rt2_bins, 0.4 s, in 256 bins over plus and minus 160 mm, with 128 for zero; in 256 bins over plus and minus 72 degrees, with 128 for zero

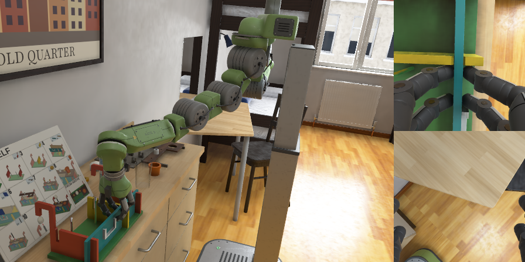R 160 -721 225, 34 -28 -90, -71 -71 -5, 126, tips 18 -74 147, 18 74 147, -18 74 147, -18 -74 147. L 361 661 80, 4 -21 -98, -100 -1 -4, 6, tips 18 10 146, 18 -12 147, -18 -12 146, -18 10 147. Base. Camera -92 1504 686, 24 -92 -32, -96 -28 9

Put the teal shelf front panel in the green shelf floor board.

0 128 128 128 128 128 128 0 128 128 128 128 128 128 128 128 128 128 128 128 128 128 128 128 128 128 214 128 135 129 128 123 128 128 123 128 128 135 128 128 128 128
